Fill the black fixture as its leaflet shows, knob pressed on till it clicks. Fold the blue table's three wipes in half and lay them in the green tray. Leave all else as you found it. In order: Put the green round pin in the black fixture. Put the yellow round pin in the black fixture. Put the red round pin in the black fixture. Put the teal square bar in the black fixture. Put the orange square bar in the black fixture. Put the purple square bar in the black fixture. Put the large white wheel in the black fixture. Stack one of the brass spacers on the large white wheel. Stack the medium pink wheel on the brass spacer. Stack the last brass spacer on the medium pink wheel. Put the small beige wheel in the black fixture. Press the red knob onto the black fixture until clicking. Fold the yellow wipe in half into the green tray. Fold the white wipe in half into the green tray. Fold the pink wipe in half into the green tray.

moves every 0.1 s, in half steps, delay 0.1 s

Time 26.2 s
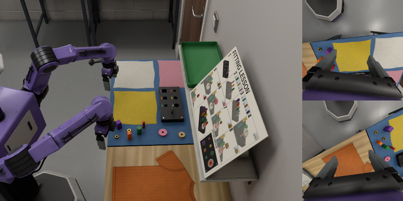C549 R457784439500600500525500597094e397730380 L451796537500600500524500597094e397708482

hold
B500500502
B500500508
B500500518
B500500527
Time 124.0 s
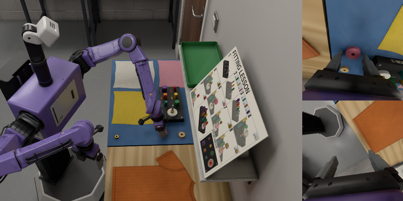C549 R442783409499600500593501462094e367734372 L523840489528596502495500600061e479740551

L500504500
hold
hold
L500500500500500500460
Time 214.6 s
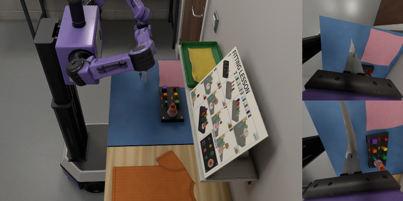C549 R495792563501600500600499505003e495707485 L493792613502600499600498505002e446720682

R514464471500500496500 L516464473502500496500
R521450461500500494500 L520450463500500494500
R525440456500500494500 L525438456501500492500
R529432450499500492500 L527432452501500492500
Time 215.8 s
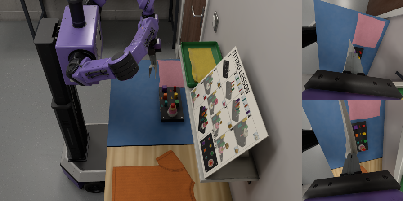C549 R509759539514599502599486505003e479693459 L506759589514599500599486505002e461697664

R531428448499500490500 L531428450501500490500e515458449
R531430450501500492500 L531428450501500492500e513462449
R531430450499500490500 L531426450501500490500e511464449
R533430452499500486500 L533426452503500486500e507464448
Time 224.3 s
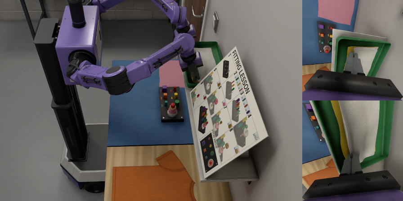C549 R558749502537593502593463505005e473700446 L555749551538593502593462504002e485698618

hold
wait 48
R496496502 L498494500
R494488502 L494488500
R490476499 L488476499
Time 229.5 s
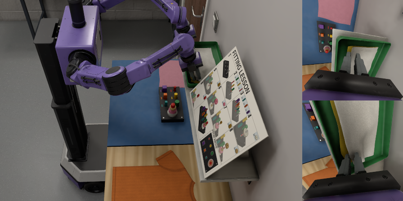C549 R558749502538593502593462505016e473700446 L555749551537593502593463504015e485697618

R484466499 L482466501
R470460504498500502500 L470460504
R455458509498500504500 L455460507500500502500
R443462512500500506500 L445462512500498504500e478474529
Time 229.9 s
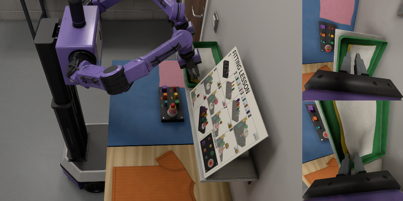C549 R555743502537593502593463505016e471698446 L552743551537593502593462504015e483694619

R437468516500500506500 L437468516500500506500e478476533
R433478520499500508500 L435478520499500508500e478478537
R434488522499500510500 L432488522499500510500e477478539
R434498526499500512500 L434500526499500512500e479484539
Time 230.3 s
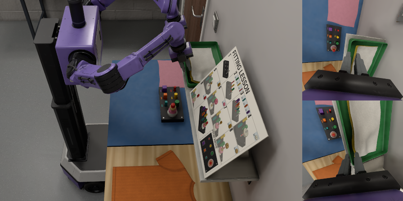C549 R544737505534594501594466505016e467695444 L542737554535594502594465505015e479689625

R436506526499500512500 L436506526499500514500e479488539
R444508524499500512500 L444508526501500512500e482492533
R455506519499500510500 L453506521501500510500e486494527
R467504514499500508500 L467504514499500508500
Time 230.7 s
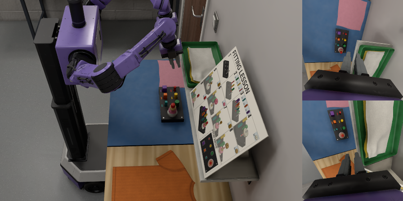C549 R532738509528596501596472505016e465693444 L530737559528596501596472505015e475687632

R479502509 L479504509500500506500
R490502505
L496502502
hold
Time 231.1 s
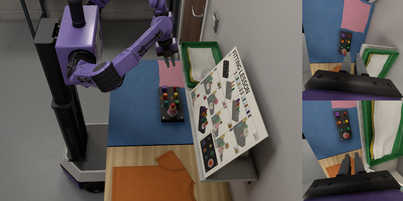C549 R528738511524597501597476505016e465693444 L525738561525597501597475505015e473686635

hold
R498504504500500502540 L498504504500500500540
R495512510500500502540 L495510510500500500540
R493522520500500500524 L493522520500500500539
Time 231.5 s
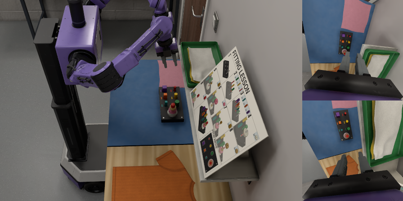C549 R527739512524597501597476505051e465693444 L525739561525597501597475505036e473686635

R490534527500500500500 L490534529
R485546539 L485546539
R481556547 L481556549500500502500
R479562553 L479562553e492530556
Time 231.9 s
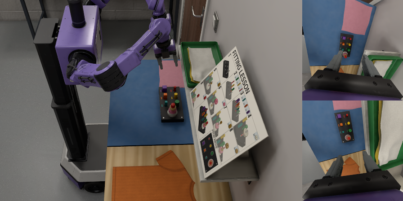C549 R526745517524597501597476505060e467693445 L523745567525597501597475505060e473688641

R478564555 L478566555e490534555
R478566555 L478568555e488536555
R478566555 L478566555e485534553
R476566555502500502500 L476566557500498502500e485536553
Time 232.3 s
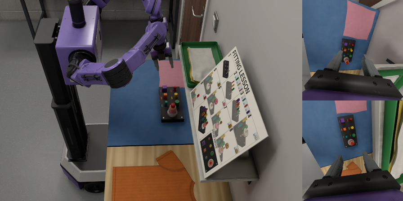C549 R522756526524597501597476505060e473695450 L520756576524597501597476505060e471694651

R476566555 L476564557
R476566555 L476566557500500502500
R478566555 L478566555
R482564555 L482566555
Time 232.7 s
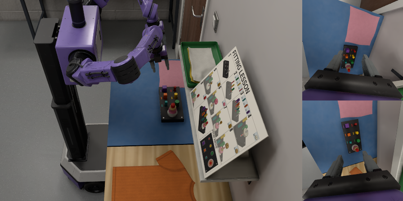C549 R518770538523597501597477505060e481697458 L515770588523597501597477505060e468700661

R486564555 L486566555502500502500e479546543
R494564558 L494564556
R500564558500500502500 L502564558
R508562559 L510562559
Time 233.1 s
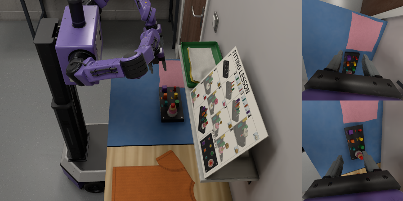C549 R516780547522597501597477505060e488700468 L513780597523597501597477505060e464708669

R512562559502502500500 L516562559500502500500
R516562557 L520562559
R520562557 L522562560
R520562557 L522560560
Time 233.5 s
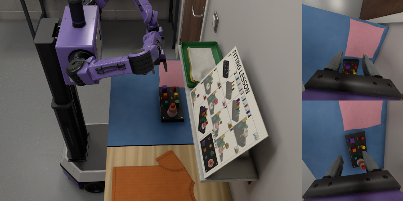C549 R518794559522598501598478504060e494707480 L516794609522598501597478504060e459716675

R520562559 L522562560e483538517
R520562559500502500500 L522562560e483538517
R520562559 L522562560500502500500
R522562556 L522562558
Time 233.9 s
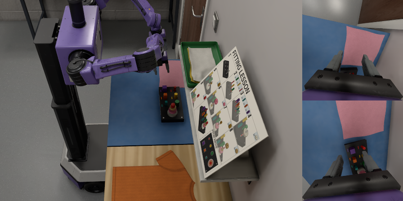C549 R522805570521598501598479503060e498715493 L521805620522598501597478504060e456723678

R523564552502500498500 L525564552
R525566542 L525566544
R528570532502500500500 L528568534502500500500
R533572520 L531570522
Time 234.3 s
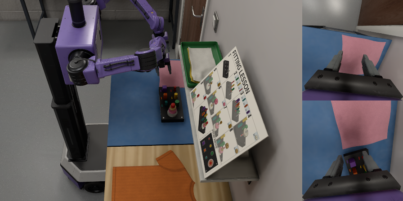C549 R526817579522598501598478502060e499725504 L525817629522598501598478503060e456727679

R533572512 L531572514
R530564506500500500500 L528564506500502502500e535528480
R524554502 L524554502
R518538499500500500500 L516536499
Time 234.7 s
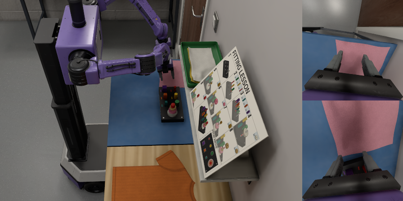C549 R532830582521598501598479502060e498736511 L531830632521598501598479502060e463731675

R512524499 L510524501
hold
L502504500
hold
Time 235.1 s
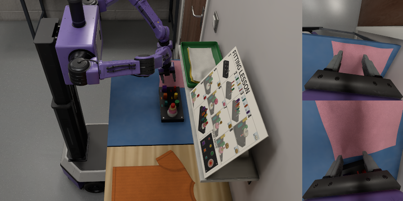C549 R534835582520598501598479502060e497740512 L533835632521598501598479502060e466734673

hold
B501500500
B510500500
B523500500
R506504500 B533500500
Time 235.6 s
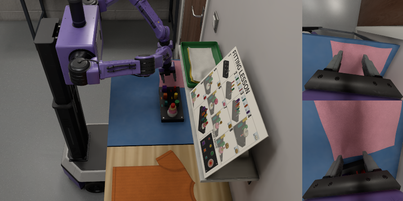C549 R536834582521598501598479502060e498740512 L535834632521598501598479502060e467734673

B531500499
B518500499
hold
hold
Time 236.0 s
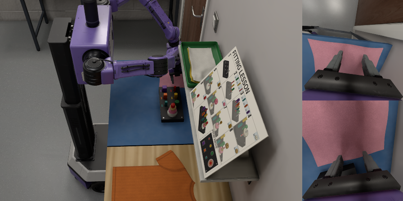C549 R549836582519598501598481502060e510740513 L548836632519598501598481502060e479734673

hold
hold
hold
hold
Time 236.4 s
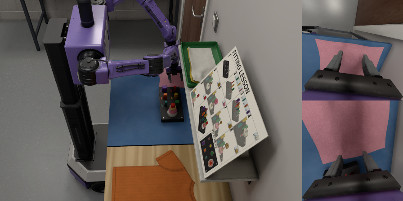C549 R545834582521598501598479502060e509740513 L544834632521598501598479502060e478734673

hold
hold
hold
hold
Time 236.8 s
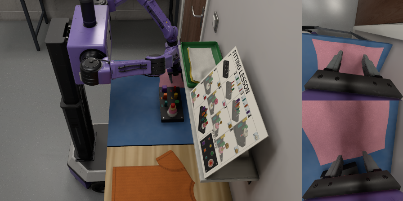C549 R546834582521598501598479502060e509740513 L545834632521598501598479502060e478734673

hold
R504504500500500502500 L504504500500500502500
R502504500500500504500 L502504500500500504500
R502506500500500506500 L502506500500500506500
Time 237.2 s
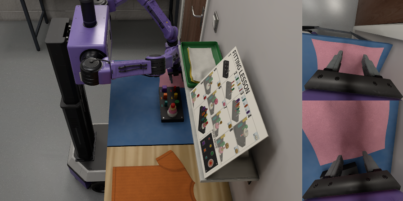C549 R547835582520598501598480502060e509740513 L546835632520598501598480502060e478734673

R504512500499500510500 L504512500499500510500
R508518501499500512500 L508518501499500514500
R510520501499500516500 L512520501499500516500
R512520501499500516500 L512520501499500516500
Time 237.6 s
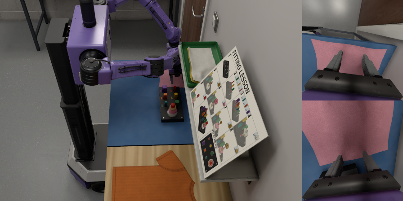C549 R548837582514599500599486502060e508743514 L547837632513599501599487502060e481735671

R512520501499500516500 L510520501499500516500
R510518503499500514500 L508518501499500514500
R506516502501500512500 L506516500499500512500
R506512500501500510500 L506512500499500508500
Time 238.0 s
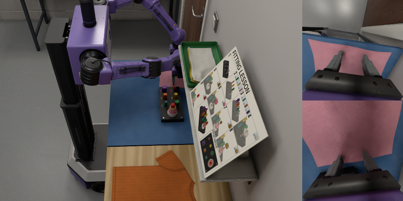C549 R550841582504600500600496502060e505749519 L549841632503600500600497502060e486737666

R504508500 L504508500500500506500
hold
hold
hold
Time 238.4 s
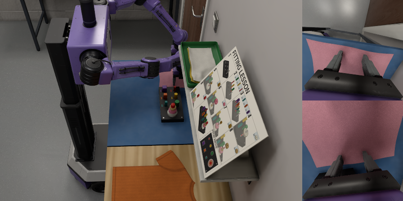C549 R551842583500600500600500502060e503752522 L549843632500600500600500502060e488739664

hold
R500502498 L500502500
R500504498 L500504500
R500506500 L500506500
R500508500 L500506500
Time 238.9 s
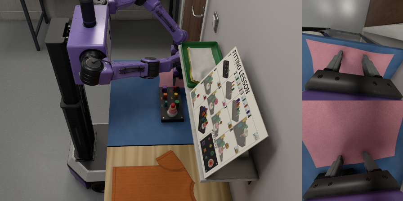C549 R551843583500600500600500502060e503753522 L549843633500600500600500502060e488739663

L500506500
hold
L500508500
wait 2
R500506500500500502492 L500506500500500500492
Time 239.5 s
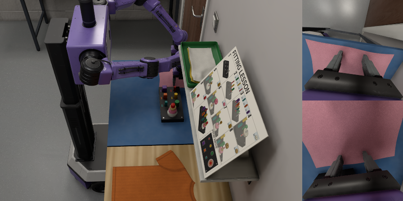C549 R550843583500600500600500502060e503753523 L549843633500600500600500502060e489739663

hold
L500506500500500500492
R500508500500500500492
L500508500498500500492
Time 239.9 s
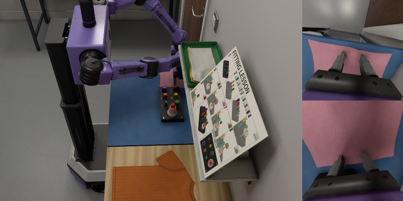C549 R551843583500600500600500502046e503753523 L549843633500600501600500502046e489739663

R498506500500500500492 L500506500
L500506500500500502492
R502506500500500500492 L502508500500500502500
L502506500500500500492
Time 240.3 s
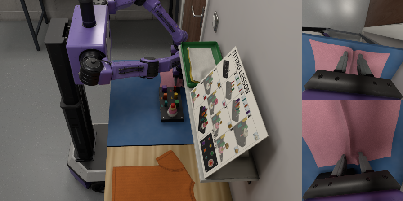C549 R550843583500600500600500502031e503753523 L549843632500600500600500502031e488739663

R502508500500500500492
L500508500500500500492
R500506500500500500492
L500506500500500502493
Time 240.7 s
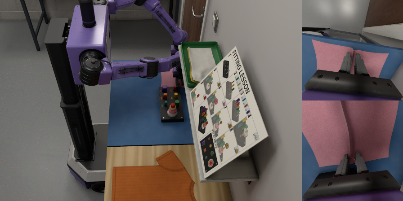C549 R550843583500600500600500503017e503753523 L549843632500600501600500502017e489739663

R502508500500500500493
L500508500498500500496
R502506500500500502496
L500508500498500500497
